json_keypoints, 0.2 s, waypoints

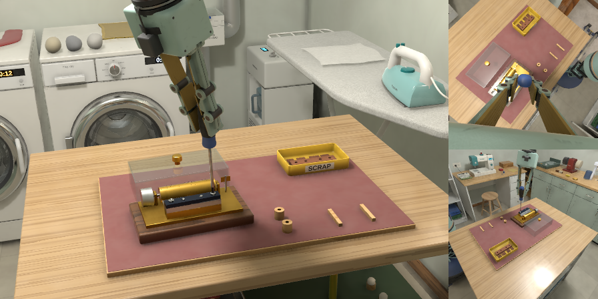R 593 -467 237, -28 -14 -95, -56 83 4, 31. Camera 755 580 652, -17 -90 -41, -98 20 -3
{"arm": {"points": [626.9, -449.8, 351.3, 607.5, -488.1, 236.4, 579.2, -446.2, 238.4]}}

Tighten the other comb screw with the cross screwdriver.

{"arm": {"points": [631.0, -468.9, 348.3, 595.3, -482.1, 234.1, 591.7, -462.4, 234.7]}}
